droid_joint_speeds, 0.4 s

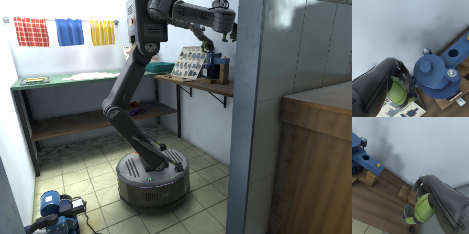R joints 63 50 -53 123 52 -89 52, 473 -184 1036, 0 0 -100, 99 13 0, 23, tips 17 21 106, 17 73 107, 6 44 74, -10 40 66, -21 39 60. L joints 97 44 -109 110 53 -63 78, 525 164 968, 0 0 -100, -100 1 0, 9, tips 18 -30 106, 18 -64 107, 7 -44 69, -10 -41 61, -22 -40 55. Torso joints 457. Base. Camera -329 -1296 1027, 35 88 -32, 93 -38 -3

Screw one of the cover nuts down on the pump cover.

[-0.02, 0.00, -0.01, 0.00, -0.02, 0.02, 0.01, 0.75, 0.000, 0.000, 0.000, 0.000, 0.000, 0.000, 0.000, 0.000, 0.000, 0.000, 0.000, 0.000, 0.000, 0.000, 0.000, -0.18, -0.67, 0.21, -0.52, 0.36, -1.41, 1.83, 0.97, 0.000, -0.012, 0.001, 0.003, 0.009, 0.003, 0.000, 0.002, 0.008, -0.001, 0.004, 0.010, 0.000, 0.001, 0.005, 0.009, 0.000, 0.000, 0.000]
